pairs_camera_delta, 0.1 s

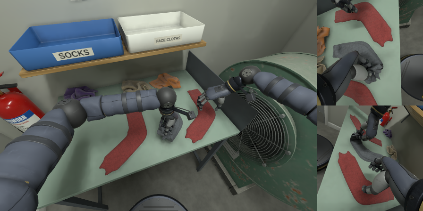R 254 13 652, 0 66 75, -100 -7 6, 63, tips 15 8 124, 21 85 125, 4 86 125, -12 86 122, -28 88 109. L 38 124 610, -28 87 41, -52 23 -83, 0, tips 17 -39 125, 23 -54 127, 5 -50 126, -13 -47 122, -27 -49 109. Base. Head 0 49. Camera 1400, 0 -66 -75

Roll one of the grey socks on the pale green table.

R: position x=+0 y=+0 z=+1 grip=+1 thumb thumb_x=+0 thumb_y=-1 thumb_z=+0 index index_x=+0 index_y=+1 index_z=+0 middle middle_x=+0 middle_y=+0 middle_z=+0 ring ring_x=+0 ring_y=+1 ring_z=+0 little little_x=+0 little_y=+0 little_z=+0 | L: position x=+3 y=-3 z=+2 rotation rx=-1.5 ry=-0.7 rz=+0.7 thumb thumb_x=+3 thumb_y=-40 thumb_z=-22 index index_x=-4 index_y=+26 index_z=-12 middle middle_x=+0 middle_y=+11 middle_z=-6 little little_x=+0 little_y=-1 little_z=+0 | base forward=+0 left=+0 turn_left=+0.0 | head pan=+0.1 tilt=-0.2
